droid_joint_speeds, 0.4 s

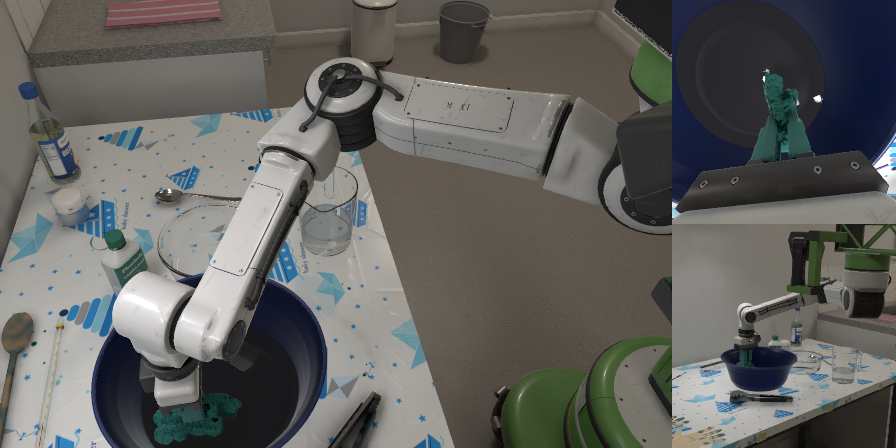R joints 39 89 -109 96 87 -71 58, 893 3 93, 0 0 -100, -1 100 0, 16. Torso joints 402. Camera 759 392 820, -12 -69 -71, -99 17 1

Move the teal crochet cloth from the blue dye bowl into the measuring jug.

[0.29, 0.20, 0.18, 0.30, 0.15, -0.15, -0.03, 0.91, 0.002]
